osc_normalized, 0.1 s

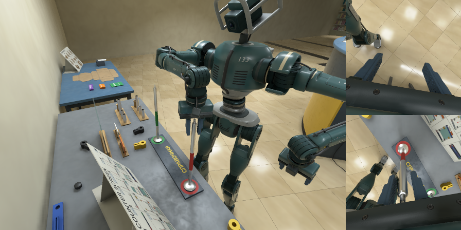R 473 77 334, -2 -2 -100, 79 -62 -1, 30. L 230 401 167, -44 7 -90, 17 99 0, 82. Base. Camera 895 388 721, -61 -60 -52, -70 71 0

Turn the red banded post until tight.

[-0.002, 0.002, -0.001, 0.000, 0.000, 0.000, 0.55, 0.000, 0.000, 0.000, 0.000, 0.000, 0.000, -0.49, 0.000, 0.000, 0.000]
